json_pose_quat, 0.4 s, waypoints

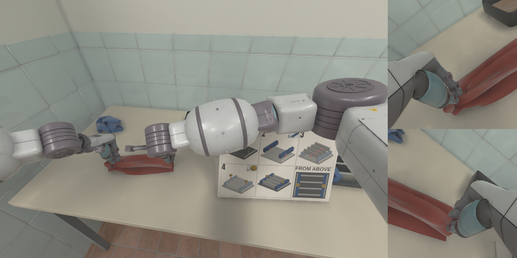R 617 159 69, -1 0 -100, 100 6 -1, 0, tips 21 52 154, 30 66 156, 6 62 154. L 593 395 69, 0 -1 -100, -100 -8 0, 0, tips 22 -51 154, 38 -62 155, 6 -62 155. Base. Head 6 40. Camera 211 8 589, 76 7 -64, 10 -100 0
{"right": {"position": [0.617, 0.159, 0.069], "rotation": [0.003, -0.685, -0.729, 0.001], "gripper": 0.000, "thumb": [0.021, 0.052, 0.154], "index": [0.030, 0.066, 0.156], "middle": [0.006, 0.062, 0.154]}, "left": {"position": [0.593, 0.395, 0.069], "rotation": [0.004, 0.735, -0.678, 0.001], "gripper": 0.000, "thumb": [0.022, -0.051, 0.154], "index": [0.038, -0.062, 0.155], "middle": [0.006, -0.062, 0.155]}, "base": [0.000, 0.000, 0.000], "head": [0.098, 0.699]}

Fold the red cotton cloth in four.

{"right": {"position": [0.635, 0.162, 0.121], "rotation": [0.003, -0.688, -0.726, 0.001], "thumb": [0.025, 0.081, 0.141], "index": [0.029, 0.045, 0.147], "middle": [0.007, 0.055, 0.150]}, "left": {"position": [0.617, 0.398, 0.122], "rotation": [0.002, 0.729, -0.684, -0.002], "thumb": [0.024, -0.081, 0.142], "index": [0.029, -0.045, 0.148], "middle": [0.007, -0.052, 0.150]}}
